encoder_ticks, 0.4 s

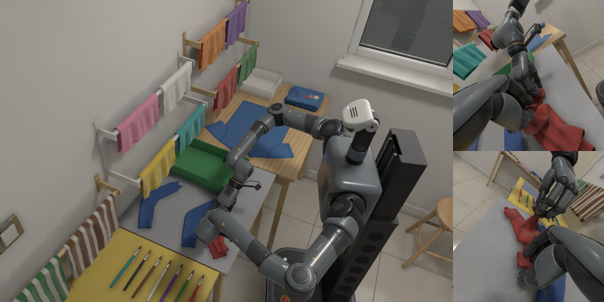R joints 62 53 -73 102 -110 35 -172, 500 36 23, 7 11 -99, 54 83 13, 22, tips 17 28 124, 25 66 125, 6 66 124, -14 67 121. L joints 53 72 -53 105 124 -60 -61, 526 155 84, 0 -17 -99, 3 98 -17, 0, tips 18 -45 120, 25 -61 125, 6 -60 125, -13 -53 121. Torso joints 548. Base. Camera 465 1039 1346, 4 -73 -68, -99 -12 7
2757,2646,1215,3207,799,2445,94,22,17,28,124,25,66,125,6,66,124,-14,67,121,2646,2871,1445,3246,3454,1368,1356,0,18,-45,120,25,-61,125,6,-60,125,-13,-53,121,548,0,0,2048

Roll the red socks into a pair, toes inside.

2758,2644,1207,3201,803,2438,85,22,17,29,124,25,65,125,6,66,125,-14,64,121,2646,2871,1445,3245,3454,1368,1356,0,21,-66,109,23,-42,117,6,-49,120,-13,-54,121,548,0,0,2048
